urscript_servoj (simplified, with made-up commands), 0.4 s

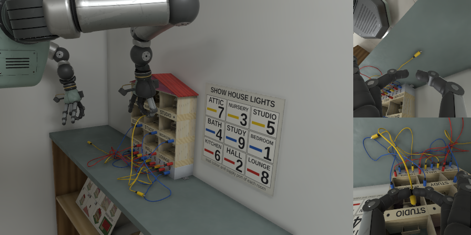R joints 100 32 -106 117 -71 -7 88, 488 -98 244, 18 8 -98, 6 99 9, 2, tips 0 -11 128, 23 90 139, 0 8 130, -23 93 137. L joints 94 81 -122 113 -49 -5 -21, 427 388 129, 16 -20 -97, 75 66 -1, 12, tips 0 16 129, 23 -102 129, 0 -14 131, -23 -103 129. Torso joints 874. Base. Camera -169 -1054 542, 62 74 -25, 77 -63 4
right: servoj([1.7431, 0.5610, -1.8465, 2.0474, -1.2404, -0.1247, 1.5340])
right: rq_move(251)
right: set_thumb([0.000, -0.011, 0.128])
right: set_index([0.023, 0.090, 0.139])
right: set_middle([0.000, 0.008, 0.130])
right: set_ring([-0.023, 0.093, 0.137])
left: servoj([1.6383, 1.4076, -2.1271, 1.9788, -0.8622, -0.0797, -0.3593])
left: rq_move(231)
left: set_thumb([0.000, 0.016, 0.129])
left: set_index([0.023, -0.102, 0.129])
left: set_middle([0.000, -0.014, 0.131])
left: set_ring([-0.023, -0.103, 0.129])
set_torso([0.874])
set_base([0.000, 0.000, 0.0000])

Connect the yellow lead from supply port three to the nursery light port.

right: servoj([1.7187, 0.4138, -1.8272, 1.9020, -1.2372, -0.1082, 1.5425])
right: rq_move(254)
right: set_thumb([0.000, -0.010, 0.127])
right: set_index([0.023, 0.090, 0.138])
right: set_middle([0.000, 0.006, 0.129])
right: set_ring([-0.023, 0.095, 0.135])
left: servoj([1.6387, 1.4073, -2.1267, 1.9818, -0.8628, -0.0820, -0.3568])
left: set_middle([0.000, -0.013, 0.131])
left: set_ring([-0.023, -0.102, 0.129])
set_base([0.000, 0.000, 0.0001])
